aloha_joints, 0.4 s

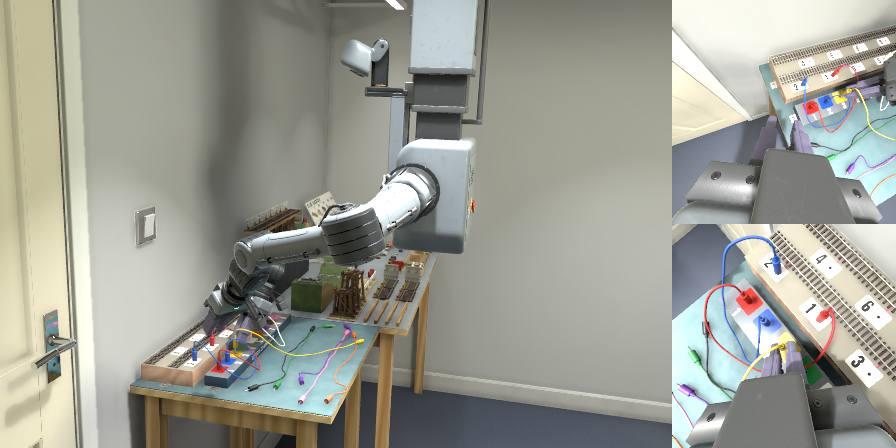R joints 46 12 -65 81 -54 -37 63, 503 102 73, 26 46 -85, 87 -49 0, 10. L joints 42 87 -62 123 -33 -13 85, 467 339 196, 56 -31 -77, -49 -87 0, 22. Torso joints 639. Base. Camera -160 1652 735, 24 -95 -20, -97 -25 3
[0.732, 1.516, -1.087, 2.146, -0.578, -0.222, 1.482, 0.24, 0.798, 0.201, -1.132, 1.409, -0.943, -0.648, 1.095, 0.11, 0.639, 0.000, 0.000, 0.000]

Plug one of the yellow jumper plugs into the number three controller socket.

[0.732, 1.516, -1.087, 2.146, -0.579, -0.221, 1.482, 0.24, 0.785, 0.208, -1.119, 1.392, -0.936, -0.609, 1.088, 0.00, 0.639, 0.000, 0.000, 0.000]
